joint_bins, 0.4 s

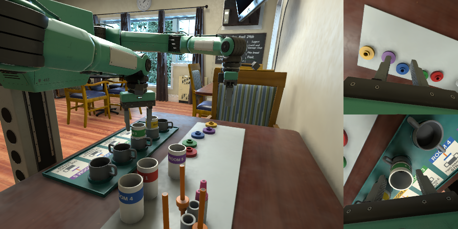R joints 84 18 -99 112 -100 82 -41, 446 12 92, 0 0 -100, -70 -72 0, 64. L joints 89 35 -93 74 90 -86 -133, 716 252 158, 0 0 -100, 15 -99 0, 42. Torso joints 601. Base. Camera 791 -539 326, -36 89 -28, 93 38 2

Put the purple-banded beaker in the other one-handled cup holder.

138 140 136 117 143 133 102 147 127 128 128 127 127 129 128 97 132 128 128 128
